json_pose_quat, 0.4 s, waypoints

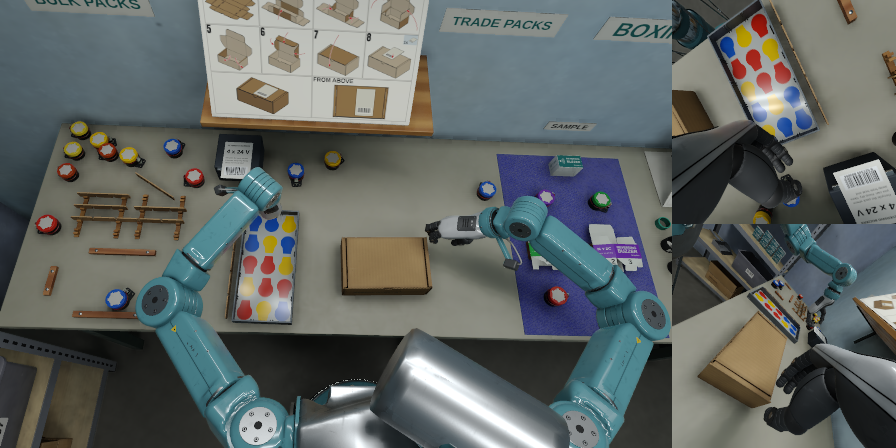R 501 -145 146, 12 -2 -99, 19 98 0, 31, tips 15 23 124, 21 69 125, 5 70 125. L 631 295 129, 82 18 -55, 49 30 82, 22, tips 15 -28 124, 21 -66 126, 4 -66 125. Base. Camera 120 161 1095, 40 -4 -92, 1 -100 5
{"right": {"position": [0.501, -0.145, 0.146], "rotation": [0.061, 0.094, 0.994, -0.005], "gripper": 0.031, "thumb": [0.015, 0.023, 0.124], "index": [0.021, 0.069, 0.125], "middle": [0.005, 0.070, 0.125]}, "left": {"position": [0.631, 0.295, 0.129], "rotation": [0.331, 0.487, 0.734, 0.339], "gripper": 0.022, "thumb": [0.015, -0.028, 0.124], "index": [0.021, -0.066, 0.126], "middle": [0.004, -0.066, 0.125]}, "base": [0.000, 0.000, 0.000]}

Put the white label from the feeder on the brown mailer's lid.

{"right": {"position": [0.502, -0.146, 0.146], "rotation": [0.064, 0.092, 0.994, -0.009], "thumb": [0.015, 0.024, 0.124], "index": [0.021, 0.070, 0.125], "middle": [0.004, 0.070, 0.125]}, "left": {"position": [0.643, 0.360, 0.124], "rotation": [0.388, 0.556, 0.624, 0.388], "middle": [0.004, -0.065, 0.125]}}
